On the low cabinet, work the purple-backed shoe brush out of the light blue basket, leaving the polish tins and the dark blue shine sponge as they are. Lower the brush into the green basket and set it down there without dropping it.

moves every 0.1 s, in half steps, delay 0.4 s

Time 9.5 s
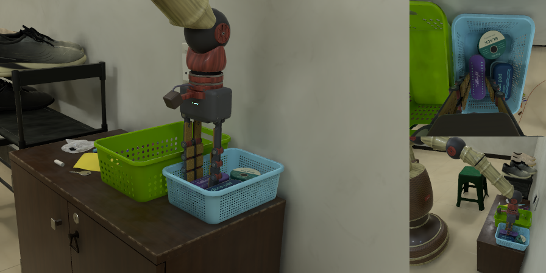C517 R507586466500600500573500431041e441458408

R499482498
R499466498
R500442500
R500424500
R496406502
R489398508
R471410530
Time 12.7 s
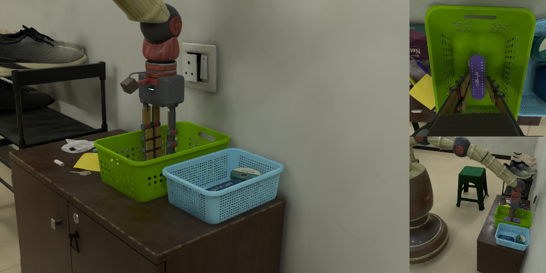C517 R484586492500600500573500431040e427461422

R498498496500500500509
hold
hold
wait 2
R499484498500500500526
R498466496
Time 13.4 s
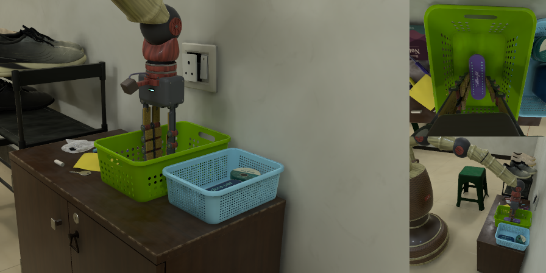C517 R484586492500600500573500431045e427462422

R498438496
R497414495
R495396491
R491390487
R485394481
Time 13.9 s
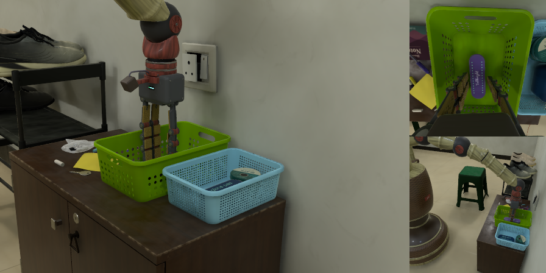C517 R484584492500600500573500431050e427460422

R480406477
R482434480
R490468490
hold
hold
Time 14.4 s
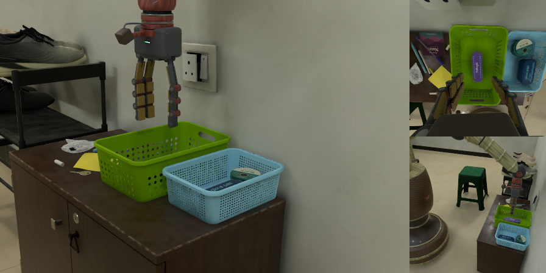C517 R482559490501600500573500431076e425435419

hold
hold
hold
hold
hold
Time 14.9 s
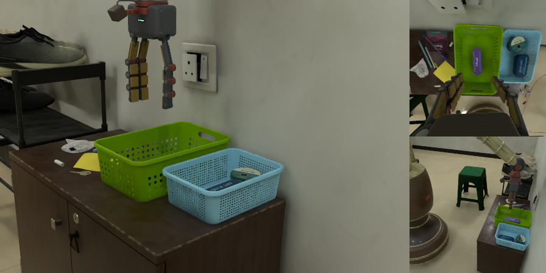C517 R480552487500600500573500431076e423427417

hold
hold
hold
hold
hold
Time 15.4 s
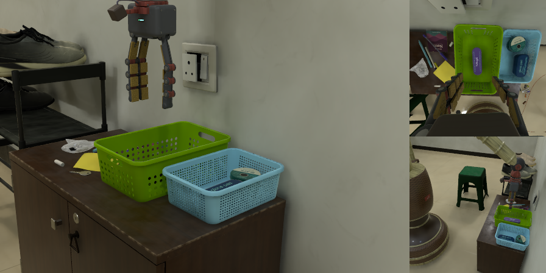C517 R480551487500600500573500431076e423427417

hold
hold
hold
hold
hold
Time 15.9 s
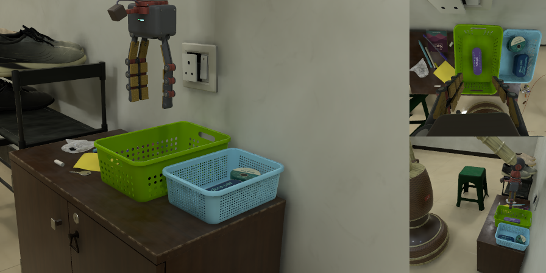C517 R480551487500600500573500431076e423427417

done
